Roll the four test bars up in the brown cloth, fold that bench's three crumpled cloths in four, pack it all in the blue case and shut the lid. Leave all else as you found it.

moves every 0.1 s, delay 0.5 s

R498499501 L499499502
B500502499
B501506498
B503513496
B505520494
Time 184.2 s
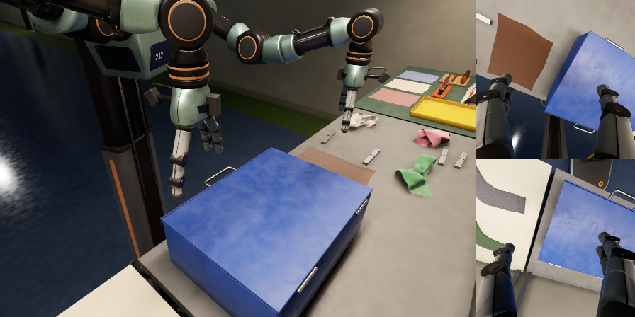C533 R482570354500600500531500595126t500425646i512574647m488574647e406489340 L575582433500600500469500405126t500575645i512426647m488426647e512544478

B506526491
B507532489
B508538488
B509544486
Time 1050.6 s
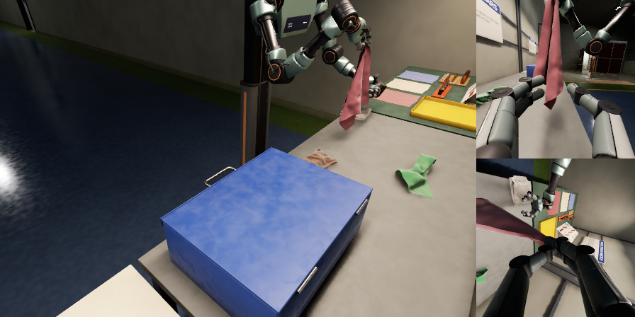C533 R627552551565547560520413546000t500498644i512491641m488502647e544582548 L655616588436483426424500565035t500527646i512475647m488475647e633588669

hold
hold
hold
hold
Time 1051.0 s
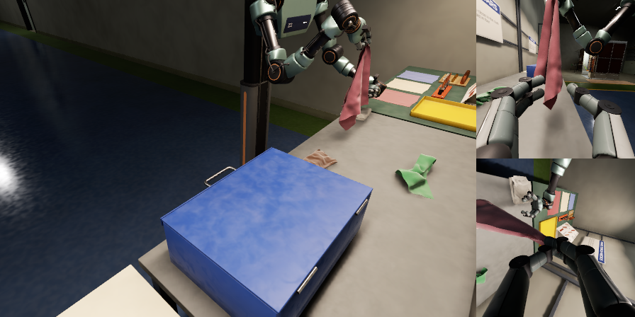C533 R627552551565547560520413546000t500498644i512491641m488502647e544582548 L655616588436483426424500565035t500527646i512475647m488475647e633588669

R499499500505504504500
R499499500510508509500
R498499501512509511500
R498499501512509511500
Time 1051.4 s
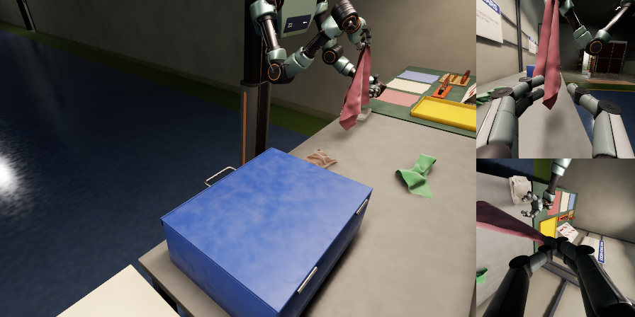C533 R627552551565547560520413546000t500498644i512491641m488502647e544582548 L655616588436483426424500565035t500527646i512475647m488475647e633588669

R499499501513509512500
R499499501513509512500
R499499501512509511500
R499499501512509511500
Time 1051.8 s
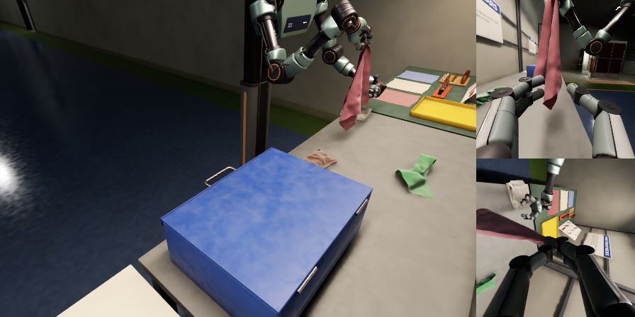C533 R627552551565547560533412533000t500498644i512491641m488502647e543582548 L655616588436483426424500565035t500527646i512475647m488475647e633588669

R499499501513509511500
R499499501513509511500t500525482
R499499500512509511500
R499499500512509511500t500524483
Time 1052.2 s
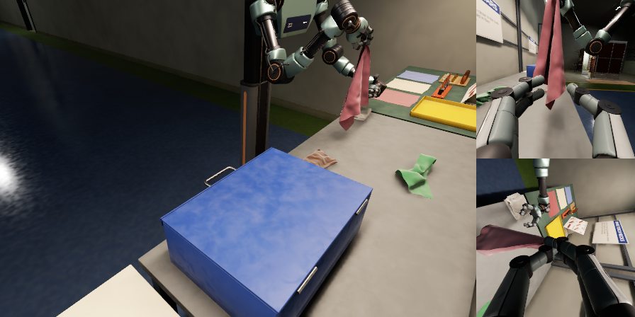C533 R627552551565547560551415512000t500499644i512491641m488502647e543582548 L655616588436483426424500565035t500527646i512475647m488475647e633588669

R500499501513509512500
R499499501513509512500
R499499501512509511500
R499499501512509511500
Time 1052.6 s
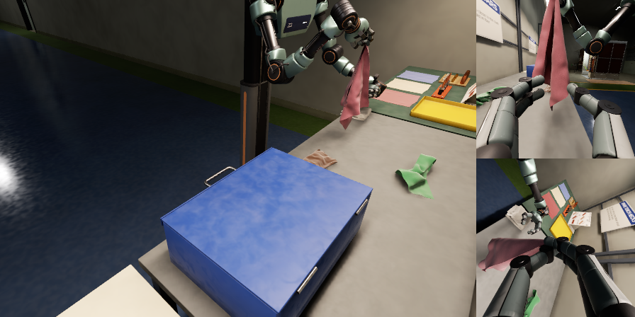C533 R627552551565547560564424489000t500501643i512491641m488502647e543582548 L655616588436483426424500565035t500527646i512475647m488475647e633588669

R499499501512509511500
R499499501512509511500
R499499501512509511500
R499499501513509511500
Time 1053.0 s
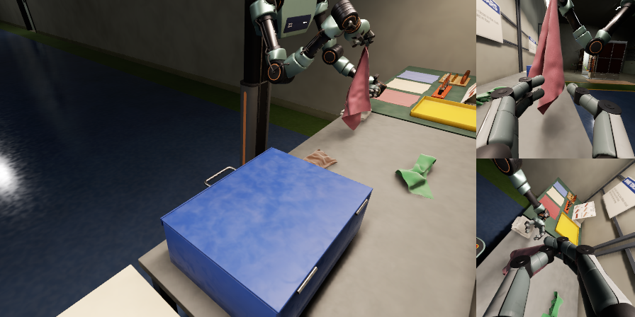C533 R627552551565547560573440468000t500501643i512491641m488502647e543582548 L655616588436483426424500565035t500527646i512475647m488475647e633588669

R498499501513509511500
R498499501513509511500
R499499500512509511500t500522484
R499499500512509512500
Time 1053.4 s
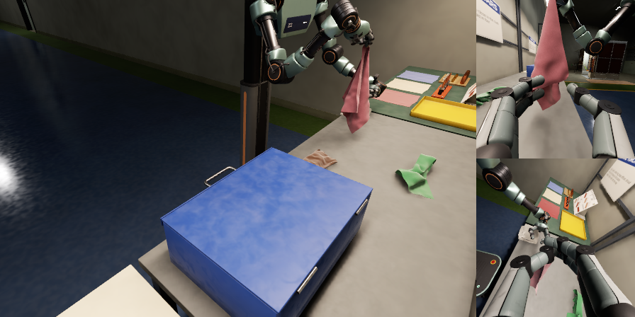C533 R627552551565547560576460449000t500502643i512491641m488502648e544582548 L655616588436483426424500565035t500527646i512475647m488475647e633588669

R499499501513509512500
R499499501513509511500
R499499501512509511500
R499499501512509511500
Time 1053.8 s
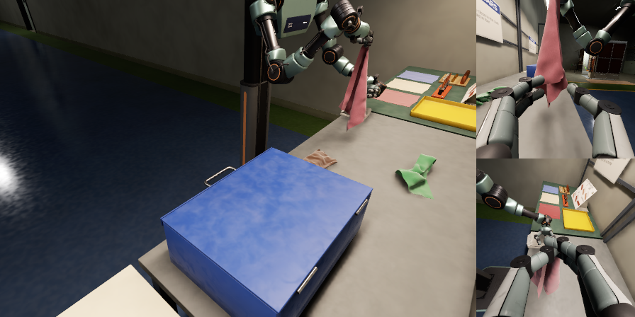C533 R627552551565547560573483434000t500502642i512491641m488503648e543582548 L655616588436483426424500565035t500527646i512475647m488475647e633588669

R499499501512508511500
R499499501512509512500
R499499501512509511500
R499499501512509511500
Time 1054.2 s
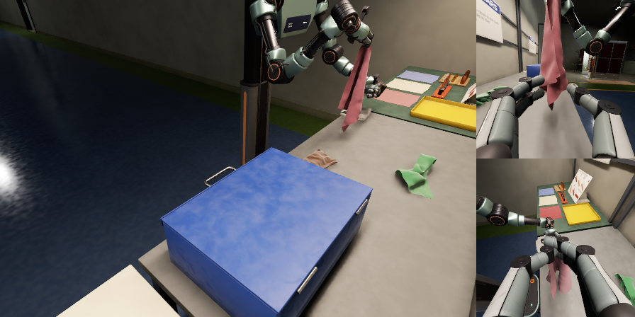C533 R627552551565547560564509424000t500502642i512491641m488503648e543582548 L655616588436483426424500565035t500527646i512475647m488475647e633588669

R499499501512509511500m500473483
R499499501513509511500
R499499501513509512500
R499499500512508512500
